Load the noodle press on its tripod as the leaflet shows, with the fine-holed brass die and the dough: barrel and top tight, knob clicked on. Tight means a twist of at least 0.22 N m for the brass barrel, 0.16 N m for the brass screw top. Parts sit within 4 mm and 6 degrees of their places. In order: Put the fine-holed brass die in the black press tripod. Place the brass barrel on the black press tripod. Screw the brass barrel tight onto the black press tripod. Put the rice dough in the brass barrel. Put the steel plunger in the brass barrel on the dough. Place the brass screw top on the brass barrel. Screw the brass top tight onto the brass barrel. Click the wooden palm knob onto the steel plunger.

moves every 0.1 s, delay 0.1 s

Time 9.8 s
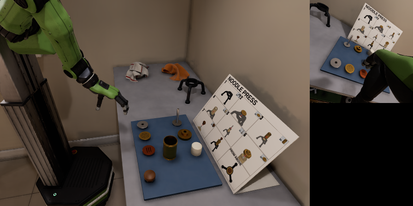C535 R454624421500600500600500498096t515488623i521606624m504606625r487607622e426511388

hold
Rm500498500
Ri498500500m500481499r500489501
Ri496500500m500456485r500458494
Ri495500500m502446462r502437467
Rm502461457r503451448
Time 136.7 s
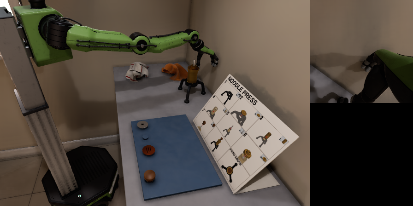C535 R573625529508600502596491528073t513507624i521596625m505594625r487596622e478579491

R502501477500506500500t496491499m499503500
R498502476500507501500t499490499m499504500
R492502480500507501500t501491499
R487501484500506500500t503492499m500501500
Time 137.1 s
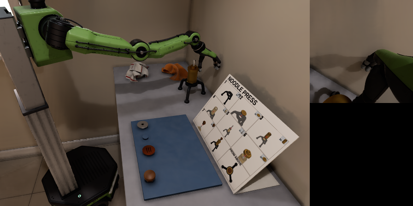C535 R574625520509600502598491519081t509501624i521596625m504597625r487596622e478585486

R484500488500505500500t504494499m500499500
R482500492500504500500t505494500
R481500496t506496500
R481500501t507496500
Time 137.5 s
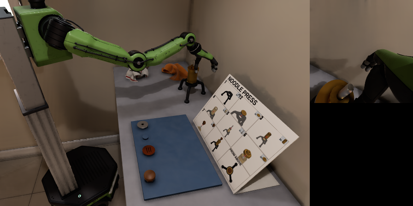C535 R568625515509600501599491513082t510499624i521596625m504596625r487596622e475597480

R481499505t508497500
R484499510500498501500t508499500
R486500514500497501500t508501501
R490500517500496500500t507502501
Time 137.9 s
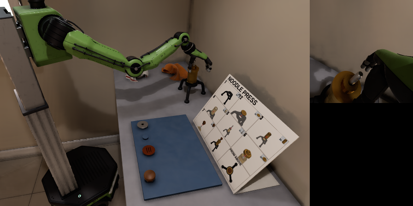C535 R560625517509600501599491515087t513494623i521596625m504596625r487596622e472604479

R492500519500495500500t507504501
R492500519500495500500t504506501
R491500517499494500500t502506501
R493501508494491501500t500505501
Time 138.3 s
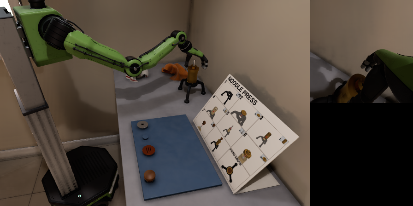C535 R556625524509600501597491522085t520496624i521596625m504596625r487596622e470606482

R495501498489489502500t496501500
R495501494487487502500
R496502494488488502500t496499500
R498501497493493501500t498499500
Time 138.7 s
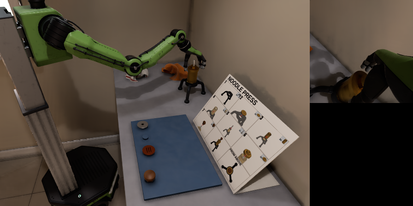C535 R554626523508599488592498538083t516499624i521596625m504596625r487596622e469605484

hold
hold
R499500500500500500500t500505500i500495500m500495500r500496500
hold
R500500500t500505500i500495500m500495500r500496500
